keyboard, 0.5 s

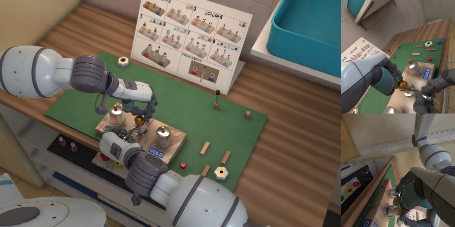R -151 934 602, 14 65 75, -92 -19 34, 7, tips 21 41 153, 30 70 154, 6 67 150. L -106 927 684, 2 100 2, -93 2 -36, 0, tips 13 -61 145, 34 -72 155, 10 -75 156. Base. Camera 1043, -1 80 60, 100 1 0

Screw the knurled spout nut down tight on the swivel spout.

R> x7 thumb 1 -3 1 index 0 1 0 L> s1 q12 z51 thumb 10 23 1 index 0 -8 0 middle 0 -5 0
